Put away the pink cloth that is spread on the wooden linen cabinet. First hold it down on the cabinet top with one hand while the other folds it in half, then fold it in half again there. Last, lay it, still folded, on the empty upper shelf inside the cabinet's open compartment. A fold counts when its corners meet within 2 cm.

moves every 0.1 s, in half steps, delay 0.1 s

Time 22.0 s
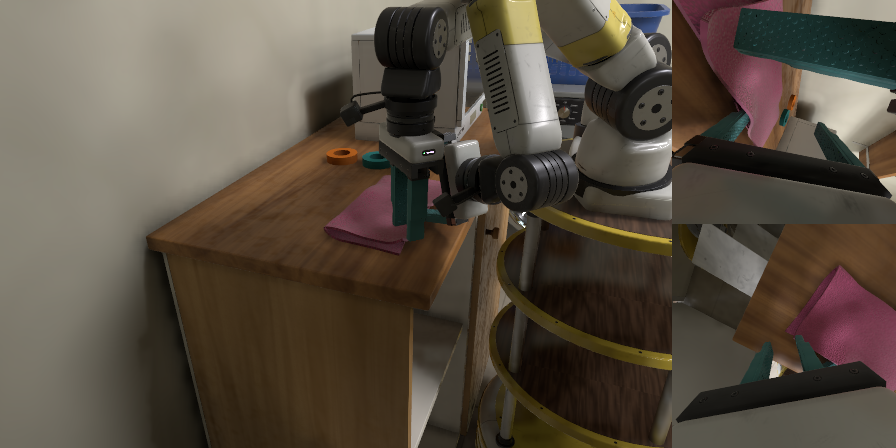C526 R519588419499600501470498595040e572519489 L526582457456531584486405527108e551485443

R484490522506532510507
R487500519508536512500e498500501
R487500519505536512507e493510504
R486500520505536512500e493514501
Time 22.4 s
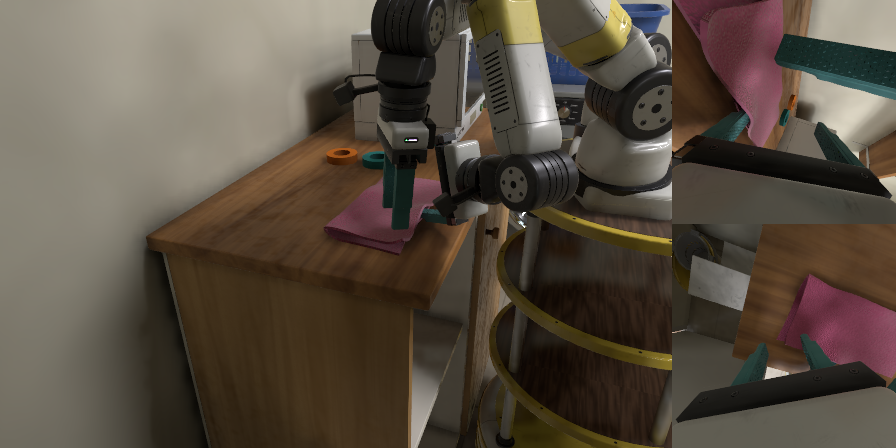C526 R514584424493600505493494600057e573516490 L526582457456530584486405527108e551485443

R487502522506536510507e496514495
R489502520506536510500e498516491
R489502518506536510500e501514489
R487502519508536512500e504512483
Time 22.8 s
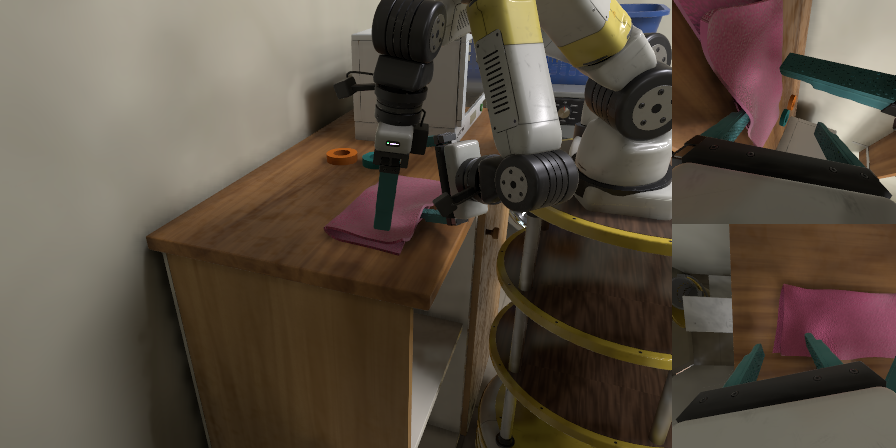C526 R510584428488599512521491597071e572519490 L526582457456531584486405527108e551485443

R489504518506534510500
R495502512504520507500
hold
hold
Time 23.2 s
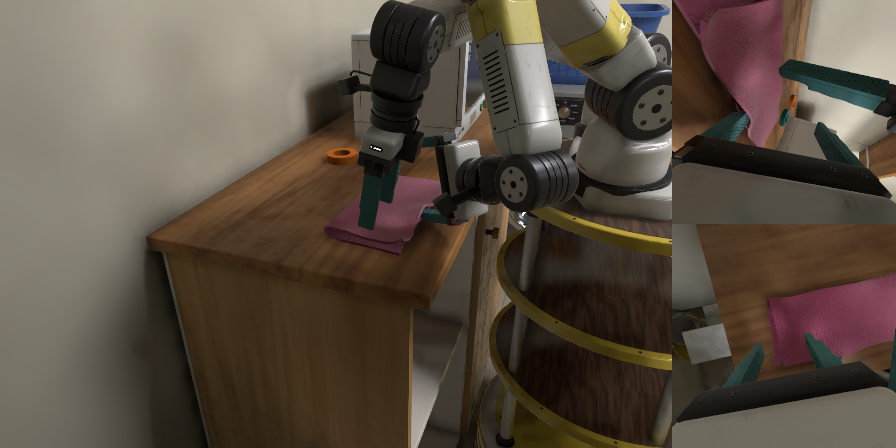C526 R508585431485597519543489589071e572520488 L526582457456530584486405527108e551485443

R504498502500500500500
R503500497499500498500
R507506478489500494500
R515514456481502490500
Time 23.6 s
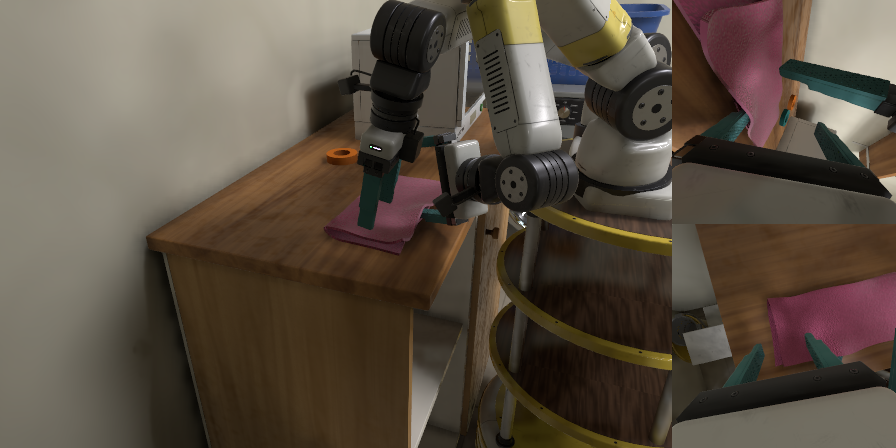C526 R508585430485597518543490590071e572521487 L526582457456531584486405527108e551485443

R518518450480502489500
R516524452481500490500
R514526464488500495500
R513526475
